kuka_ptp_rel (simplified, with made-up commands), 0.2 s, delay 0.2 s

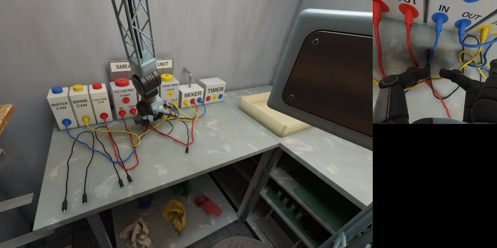R joints -22 76 -19 97 14 -7 107, 754 8 841, 33 -24 -91, -23 -96 17, 19, tips 0 -22 158, 30 125 157, 0 20 160, -30 125 157. Torso joints 801. Camera 119 391 1332, 59 -58 -56, -67 -74 7

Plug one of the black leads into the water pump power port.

PTP_REL {A1 0.10, A2 0.74, A3 0.08, A4 -0.63, A5 0.20, A6 -0.11, A7 -0.05}
GRIP(17.8)
